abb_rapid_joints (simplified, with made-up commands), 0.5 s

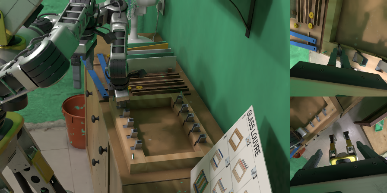R joints 125 21 -83 111 128 -95 94, 278 -24 326, 0 0 -100, 0 -100 0, 110. L joints 101 48 -118 127 -101 97 100, 331 270 73, -1 46 -89, 36 -82 -44, 13. Torso joints 376. Base. Camera 638 -1161 941, -13 86 -50, 98 18 5
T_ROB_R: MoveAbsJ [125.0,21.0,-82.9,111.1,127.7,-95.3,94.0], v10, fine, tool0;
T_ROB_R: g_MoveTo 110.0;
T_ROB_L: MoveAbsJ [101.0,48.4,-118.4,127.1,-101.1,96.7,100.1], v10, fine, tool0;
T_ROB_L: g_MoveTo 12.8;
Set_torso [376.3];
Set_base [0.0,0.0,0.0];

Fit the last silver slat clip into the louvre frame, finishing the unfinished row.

T_ROB_L: MoveAbsJ [101.0,48.4,-118.4,127.1,-101.1,96.7,100.2], v10, fine, tool0;
T_ROB_L: g_MoveTo 22.8;
Set_base [-0.2,0.0,0.0];
